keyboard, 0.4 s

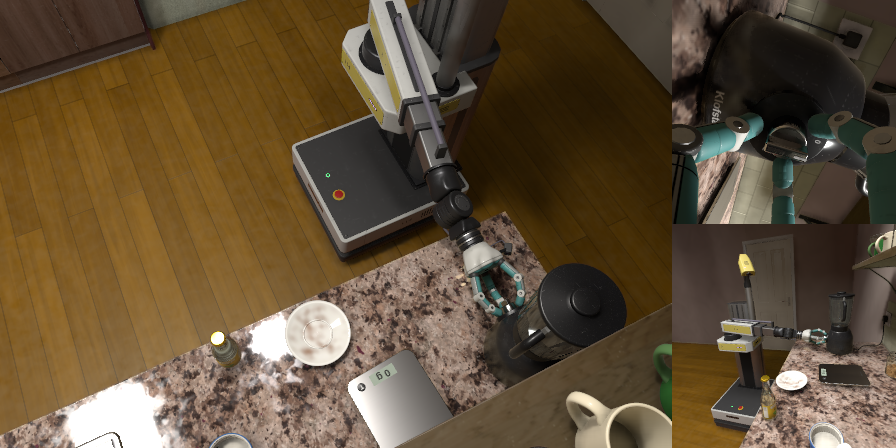R 407 1185 373, 43 12 -89, -15 -97 -20, 40, tips 0 -27 145, 24 17 146, -24 13 146. Camera 1268, 2 90 43, 100 -3 0

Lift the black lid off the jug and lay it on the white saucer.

> a1 w3 z6 index -1 -1 0 middle 1 0 1
